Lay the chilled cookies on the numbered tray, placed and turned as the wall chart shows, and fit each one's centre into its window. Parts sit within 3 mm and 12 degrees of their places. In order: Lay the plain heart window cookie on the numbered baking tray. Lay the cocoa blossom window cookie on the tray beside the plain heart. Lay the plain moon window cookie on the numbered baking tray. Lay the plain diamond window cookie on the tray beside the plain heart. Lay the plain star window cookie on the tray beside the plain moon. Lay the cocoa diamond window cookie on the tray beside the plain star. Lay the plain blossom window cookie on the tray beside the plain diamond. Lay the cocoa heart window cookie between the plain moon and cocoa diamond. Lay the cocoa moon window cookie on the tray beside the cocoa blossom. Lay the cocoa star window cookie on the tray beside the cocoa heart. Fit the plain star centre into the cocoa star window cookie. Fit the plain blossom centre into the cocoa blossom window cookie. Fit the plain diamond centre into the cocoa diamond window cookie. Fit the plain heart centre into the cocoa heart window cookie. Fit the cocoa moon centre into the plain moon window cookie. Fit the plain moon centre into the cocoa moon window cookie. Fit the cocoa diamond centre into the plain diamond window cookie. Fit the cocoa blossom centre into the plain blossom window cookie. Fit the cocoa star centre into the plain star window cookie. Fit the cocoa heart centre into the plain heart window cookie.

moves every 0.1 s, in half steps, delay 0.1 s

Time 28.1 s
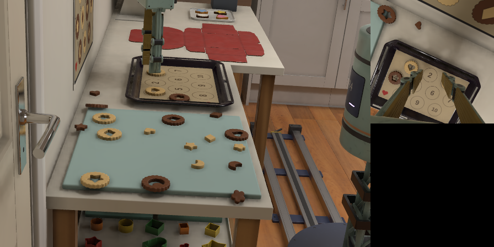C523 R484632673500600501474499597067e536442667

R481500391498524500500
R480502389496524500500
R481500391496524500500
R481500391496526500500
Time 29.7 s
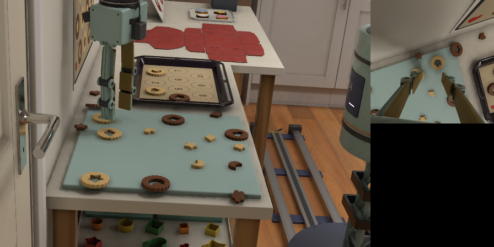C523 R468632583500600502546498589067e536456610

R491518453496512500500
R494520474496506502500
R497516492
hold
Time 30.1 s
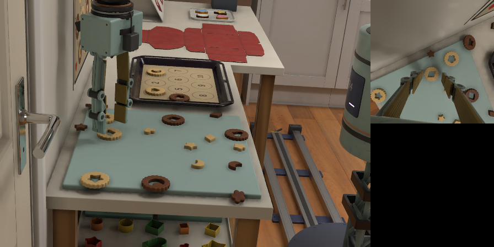C523 R467636574500600501552499585067e535460605

R500498502498500500500
R500498500
hold
R500502500
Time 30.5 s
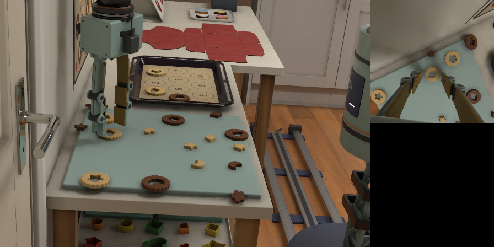C523 R467636574500600500552500585067e534460605

R500506502
R500514500
R500516500
R500512500
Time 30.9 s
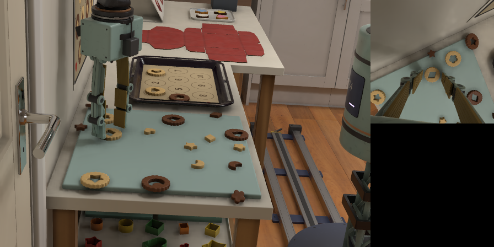C523 R467639574500600500552500585067e534462605

R500506500
hold
R500502500
R500500500500500500486
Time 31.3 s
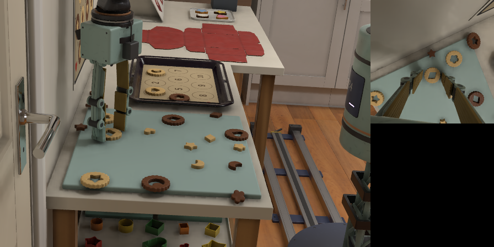C523 R467639574500600500552500585067e533462605

hold
hold
hold
hold
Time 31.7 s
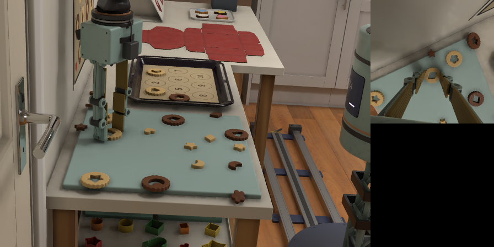C523 R467639574500600500552500585055e533462605

hold
R500490500
R500480504
R507468518500490500500
R514466535500480500500
R526472562500472500500
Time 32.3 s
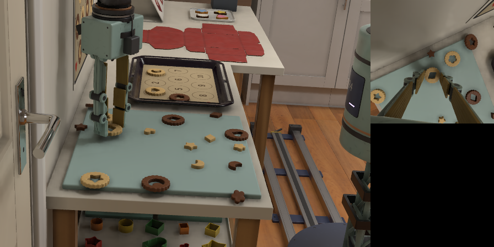C523 R468635576500600500548500588055e536457608

R536484586500466500500
R543494599500462498500
R543496599502460498500
R543500599502460498500
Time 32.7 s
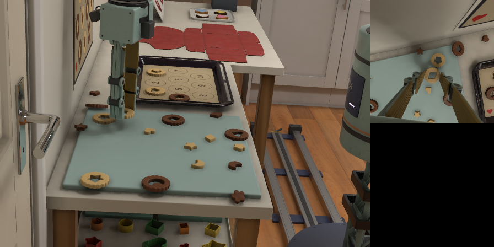C523 R475632594499600499525501597055e538448620

R543500599502460498500
R543500601502460498500
R541500599504462498500
R543498597504462498500
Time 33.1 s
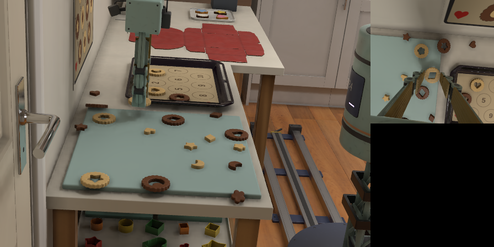C523 R484632615499600498496502600055e539443632

R543500597504462498500
R541500599504460498500
R541500599504460498500
R541500599504462498500
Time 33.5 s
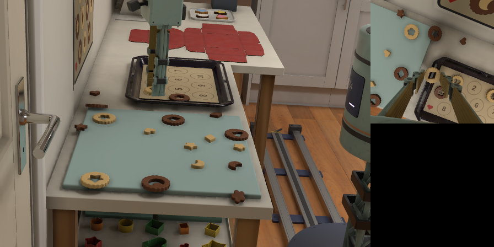C523 R492631635499600499467501595055e541438646

R543500599502462498500
R543502599502462498500
R541508595504462498500
R536516582504466498500
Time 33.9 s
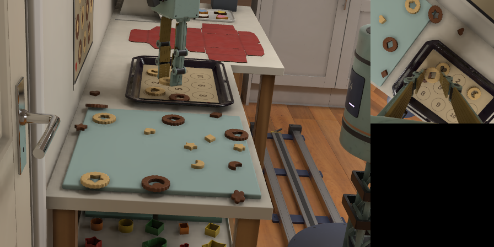C523 R501632656499600498442501582055e542436661

R527524566504472498500
R517530541504482498500
R507530518504490498500
R500520502
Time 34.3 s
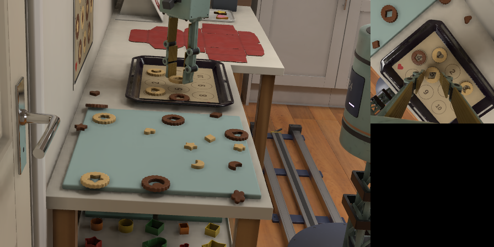C523 R506637668500600499429501570055e539439668

hold
hold
hold
R500508502
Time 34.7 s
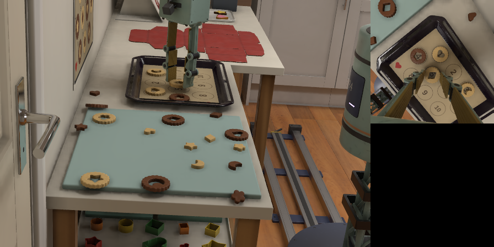C523 R506638668501600500428500569055e538440667

R502516502
R500518502500500502500
R500512500
hold
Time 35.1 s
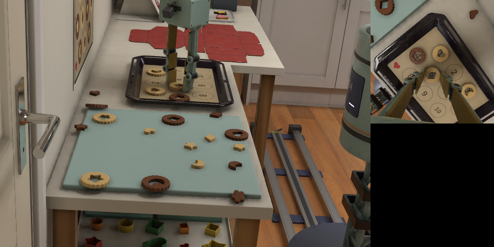C523 R506641668500600500428500569055e536442667

R500504500500500500506
hold
hold
hold
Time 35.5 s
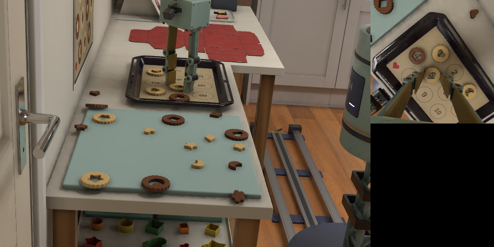C523 R506642668500600500428500569061e535443667

hold
hold
R500490500
R500478498500500500506
R497464484500504500500
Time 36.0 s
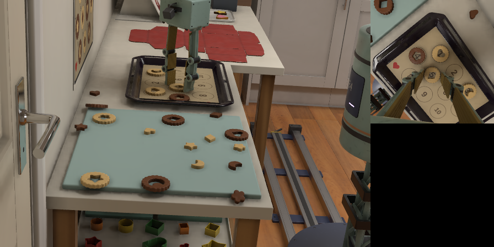C523 R506639668500600500428500570061e537441667

R490458467500506502500
R482464435500506500500
R476476409500504498500
R469490394500504498500
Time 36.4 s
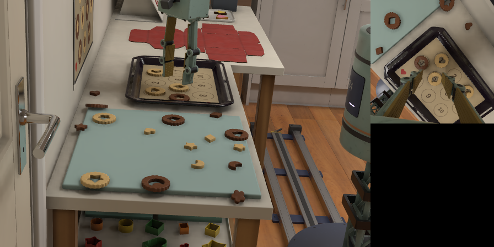C523 R503633656499600500431499572067e542436657

R470496390500506498500
R470500390498506498500
R470502390498506498500
R471500392498506498500
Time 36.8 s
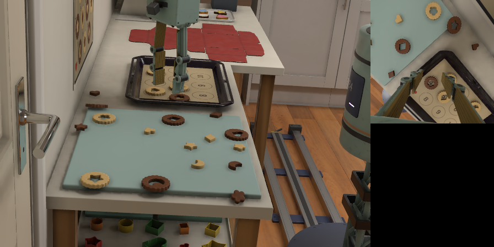C523 R497632633501600502434499575067e541439640

R470502390498508498500
R470502390496508500500
R470502390496508502500
R471500392496508502500
